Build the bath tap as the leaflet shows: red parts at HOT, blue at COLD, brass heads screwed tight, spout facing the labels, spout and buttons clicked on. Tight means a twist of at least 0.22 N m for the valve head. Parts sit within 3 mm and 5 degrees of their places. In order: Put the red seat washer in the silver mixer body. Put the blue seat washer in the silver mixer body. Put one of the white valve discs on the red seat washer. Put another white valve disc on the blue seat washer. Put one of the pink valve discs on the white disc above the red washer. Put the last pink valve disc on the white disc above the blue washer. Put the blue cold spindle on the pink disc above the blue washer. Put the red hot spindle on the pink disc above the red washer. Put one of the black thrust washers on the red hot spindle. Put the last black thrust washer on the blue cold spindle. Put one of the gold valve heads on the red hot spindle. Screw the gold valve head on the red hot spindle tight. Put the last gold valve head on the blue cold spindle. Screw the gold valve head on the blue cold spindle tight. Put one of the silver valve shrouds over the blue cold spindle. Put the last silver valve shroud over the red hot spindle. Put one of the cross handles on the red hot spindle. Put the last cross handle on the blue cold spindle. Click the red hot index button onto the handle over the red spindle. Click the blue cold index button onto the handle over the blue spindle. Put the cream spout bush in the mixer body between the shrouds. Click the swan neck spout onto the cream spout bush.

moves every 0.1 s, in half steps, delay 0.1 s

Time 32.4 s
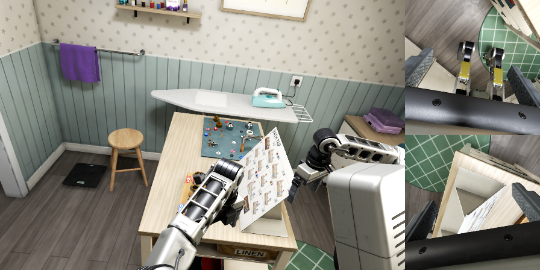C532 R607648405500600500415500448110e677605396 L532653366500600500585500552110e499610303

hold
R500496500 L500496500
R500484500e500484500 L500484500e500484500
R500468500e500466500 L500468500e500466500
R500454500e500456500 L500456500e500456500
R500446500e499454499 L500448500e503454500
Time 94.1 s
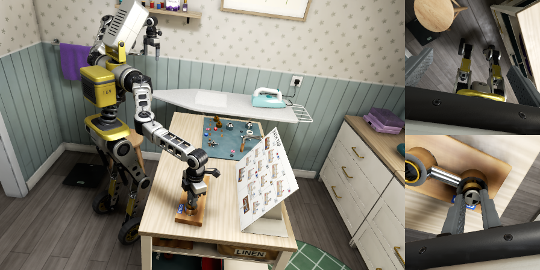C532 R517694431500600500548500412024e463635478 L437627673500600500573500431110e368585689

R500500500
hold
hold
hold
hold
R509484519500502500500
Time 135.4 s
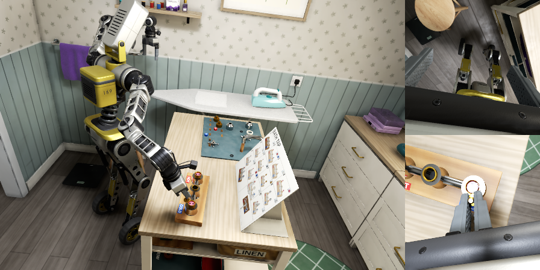C532 R512682429546587518536500407007e448644479 L435627674500600500574500433110e366585689

hold
R513506505
R525512509
R528516512
R524518511
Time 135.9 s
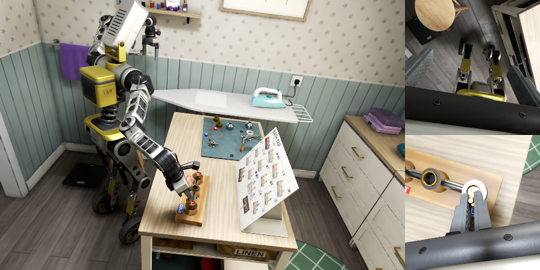C532 R516684430545587518536500407007e450645479 L435627674500600500574500432110e366585689

R514520506
R506518503
R500514500
R499510499
hold
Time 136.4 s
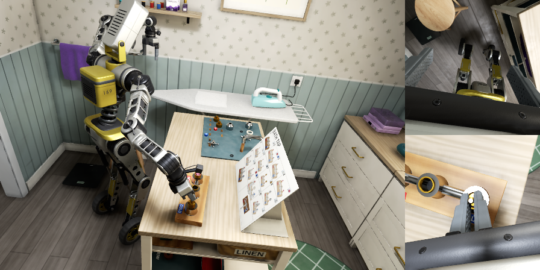C532 R518688431546587518536500407007e451647480 L435627674500600500574500432110e366585689

R500504500499500501510
R500502500499500501507
R500502500
hold
hold
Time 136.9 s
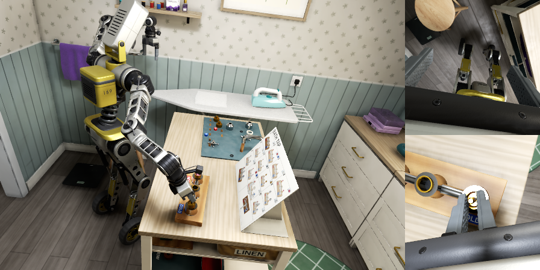C532 R518689431545588517536500407014e451647480 L435627674500600500574500432110e366585689

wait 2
R501478501
R504458504
R517450512
R532454522
R555466544
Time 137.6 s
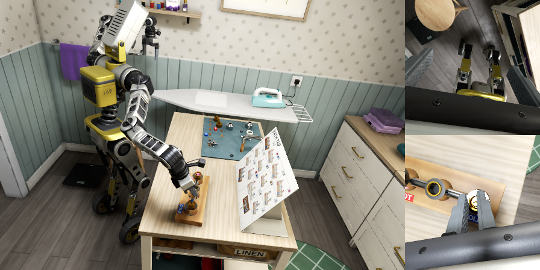C532 R521681433545588517536499407014e451644479 L435627674500600500574500432110e366585689

R572480562e523512504
R580490573501500499500e527520508
R577496579501502499500e524520508
R569500583501504499500e514520509
R566500589501506499500e514520509
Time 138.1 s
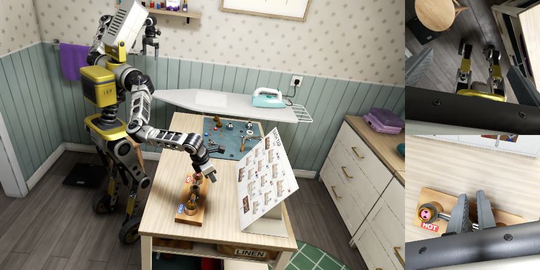C532 R541677453546587517535500406014e457648481 L435627674500600500574500432110e366585689

R561500591500508497500e514520509
R556500592502510496500e515518508
R553500595502510496500e518514508
R552502597503510497500e524510508
R552502597503510497500e528502507
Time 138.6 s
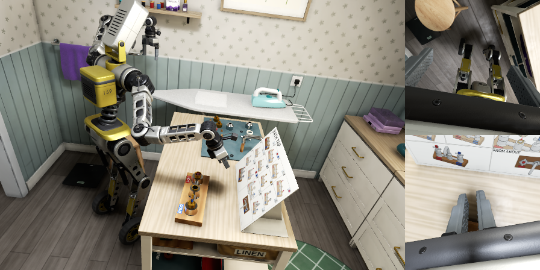C532 R556677478549586513526500404014e462652483 L435627674500600500574500433110e366585689

R551502595502512496500e532500508
R549500596502512496500e536498510
R548502598502512496500e543496511
R549504596500512497500e551490513
R549502596502512496500e555484515
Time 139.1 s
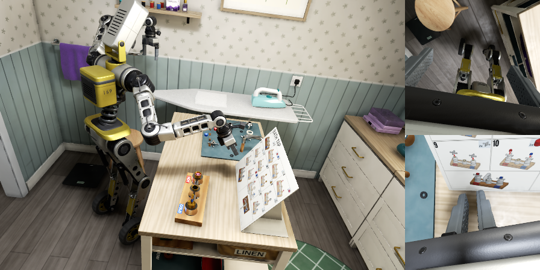C532 R570678504553584508515500401014e472651486 L435627674500600500574500433110e366585689

R551502595502512496500e559478519
R552504594500512494500e567472525
R559506590500512494500e571462529
R565508584500512494500e575452536
R578508569502512493500e581432545
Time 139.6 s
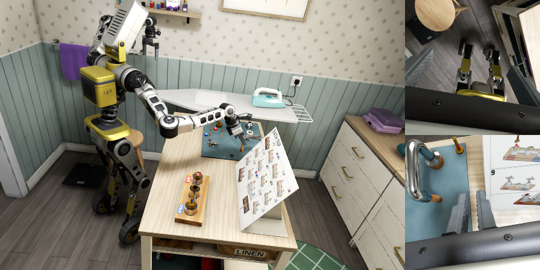C532 R585679529557582502504499400014e491642493 L435627674500600500574500432110e366585689

R590510553502510493500e582418555
R594516530500508494500
R592518513500506497527
R585522500500504497500e557470575 Le500500500
R574522494
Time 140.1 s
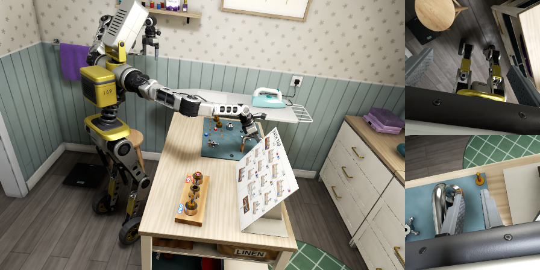C532 R609683537561579498497500400041e510625511 L435627674500600500574500433110e366585688

R554526493501500499500
R541520494
R524516494
R513512496
R506508497
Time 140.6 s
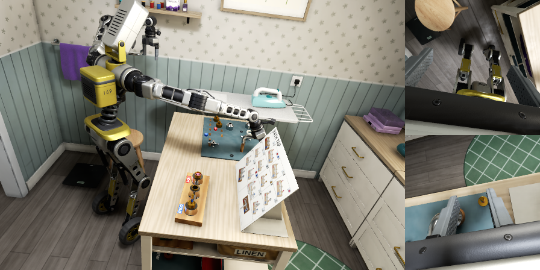C532 R618689536561579498497500400041e516627523 L435627674500600500574500432110e366585689

R501506499
hold
hold
hold
hold
R502508493499500499481
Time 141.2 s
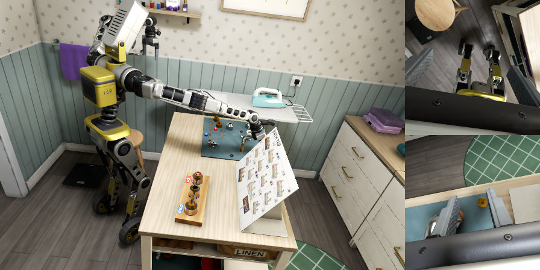C532 R618690535561579498497500400041e516627523 L435627674500600500574500432110e366585689

R503514489
R503520489
R502520490500498500500
R500522494
R500522497500498500500
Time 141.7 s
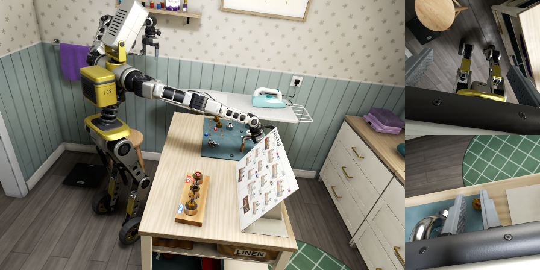C532 R619694533562579498498500400022e517629525 L435627674500600500574500432110e366585689

R500524500500496500500
R500524500500496500500
R499522499500496500500
R499520499500496500500
R501514499500496500500
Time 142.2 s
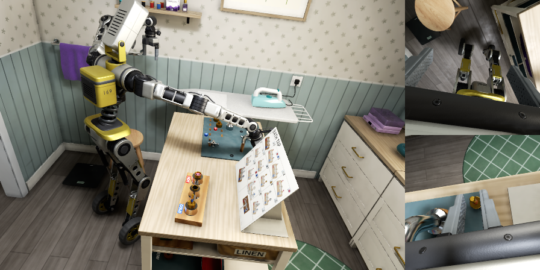C532 R619700533562579501501499400022e517633526 L435627674500600500574500432110e366585689

R501510499
R500504500501498499500
hold
hold
R500500500500500500478
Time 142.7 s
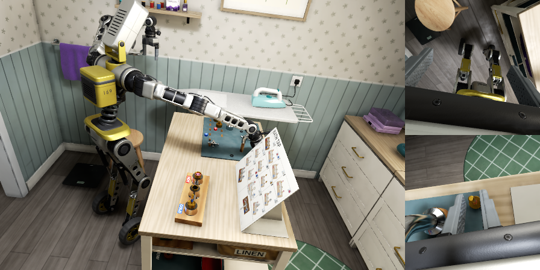C532 R619702533562579502503500400022e517634527 L435627674500600500574500432110e366585689

hold
hold
R500500500
hold
hold
R500490500501502501500
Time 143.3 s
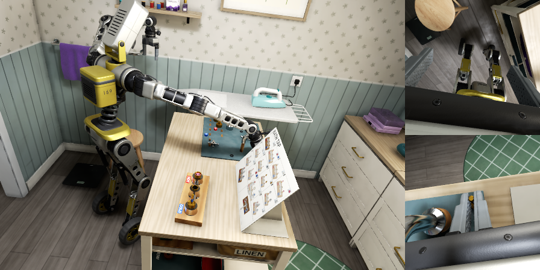C532 R619702533562579501503500400007e517634527 L435627674500600500574500433110e366585689

R499478501501504501500
R499472501500506500500
R500472500
R500472500500504500500
R500470503500504500500
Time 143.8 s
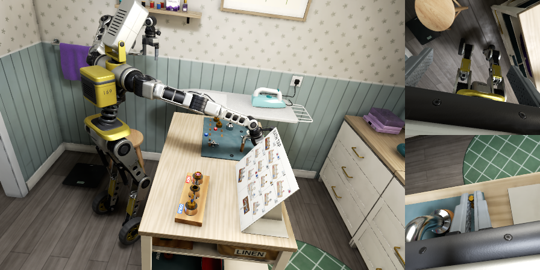C532 R619695533562579499499500400007e517630524 L435627674500600500574500432110e366585689

R497466508
R491462511500502500500
R471456510500504500500
R450452508500508500500
R428452505501516501500
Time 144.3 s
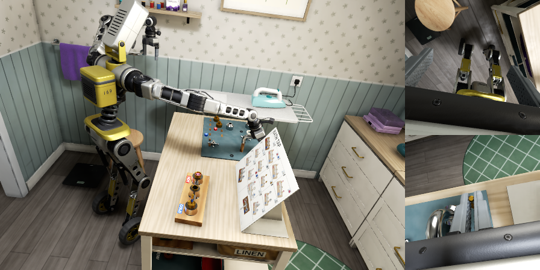C532 R613684535562579496495500400007e512625515 L435627674500600500574500432110e366585689

R409456500501524501500
R400464490500530500500
R398470475500534500500
R401478461500536500500
R405486452499538501500e453530459
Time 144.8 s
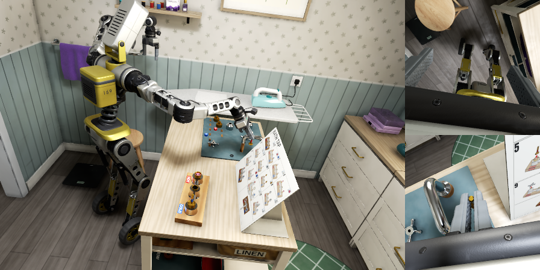C532 R590675532560578483471501404006e501630500 L435627674500600500574500433110e366585689

R409492443500538503500e453530464
R412494438500538503500e449530466
R416498434500538503500e449526469
R417500432499538501500e450524473
R419502434499538501500e450522476
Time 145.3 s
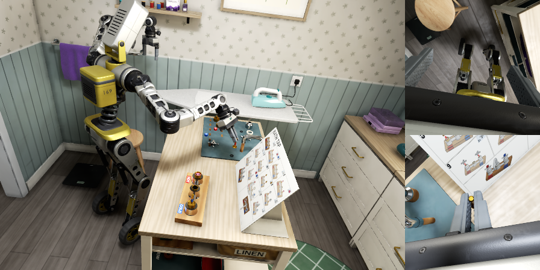C532 R564673514549578462438501422007e484639488 L435627674500600500574500433110e366585689

R421504437500540503500e454508477
R421506439500538503500e453486476
R421506442500538503500e450466473
R421508442500538503500e453454476
R423510444500538503500e453450479
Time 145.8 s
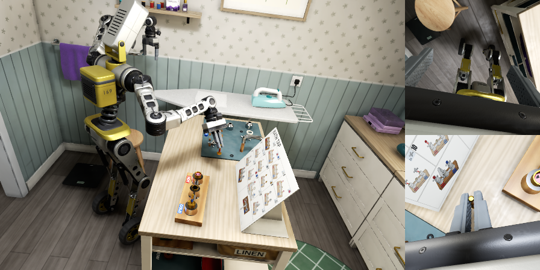C532 R546674500534579449416501445007e473638483 L435627674500600500574500432110e366585689

R423510441500538500500e447446481
R423512441500536500500e445454485
R432514445500530500500e447466490
R446514454500524500500e459468494
R464512468499516501500e476476498
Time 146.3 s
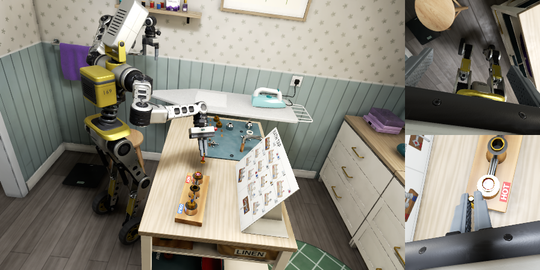C532 R525678484516579440403501475007e457624478 L435627674500600500574500433110e366585689

R479510481500508503500
R490508490
R495506494500502500500
R497504497
hold
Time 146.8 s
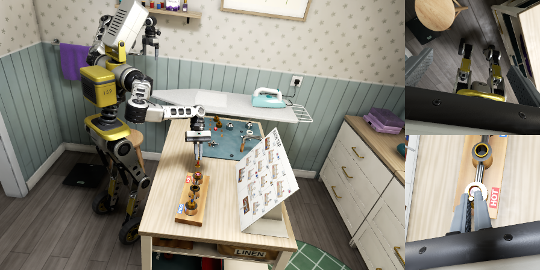C532 R522680481512579440402500480007e455622477 L435627674500600500574500432110e366585689

R500502500
hold
hold
hold
R503504486
R505510473
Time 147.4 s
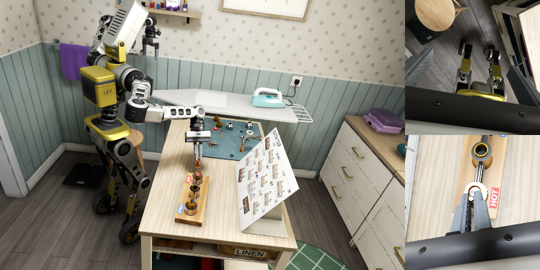C532 R522680481512579440402500480007e455623477 L435627674500600500574500432110e366585689

R505516470
R505520476
R503520486
R502518496
R500514500
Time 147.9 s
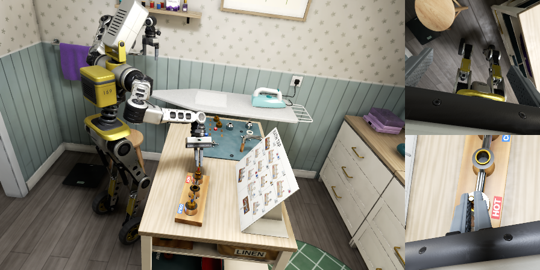C532 R523685475512579439402500480007e454623477 L435627674500600500574500432110e366585689

R500510500
R500506500
R500504500500500500510
R500502500500500500507
hold
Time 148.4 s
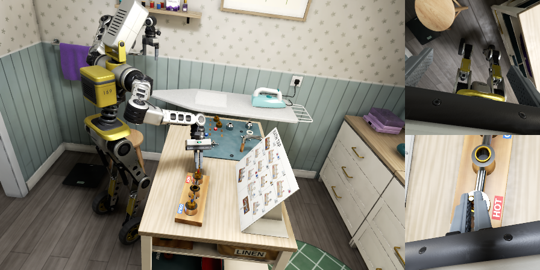C532 R523687475512579440402500480017e454623477 L435627674500600500574500433110e366585689

hold
hold
hold
R500478500
R501456504500498500500e487498498
R513452526503490500500
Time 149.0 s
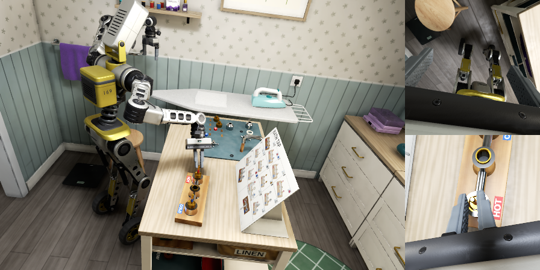C532 R523684475513579439402500479014e454622477 L436627674500600500574500432110e366585689

R529462552504482502500
R546482578504472502500
R556498595504466502500e561506509
R559508601506462503500e567512514
R559512604507462504518e572510518
